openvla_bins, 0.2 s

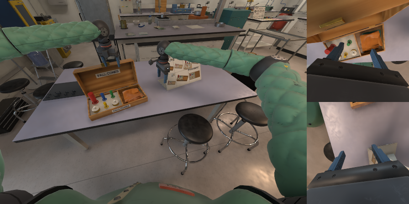R 65 -178 764, 0 69 73, -45 -65 61, 81. L -285 -259 712, -1 62 78, 100 5 -2, 81. Base. Head 0 46. Camera 622, 0 -69 -72

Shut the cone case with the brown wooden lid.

128 128 128 128 128 128 187 115 118 131 136 110 110 194 128 128 128 128 128
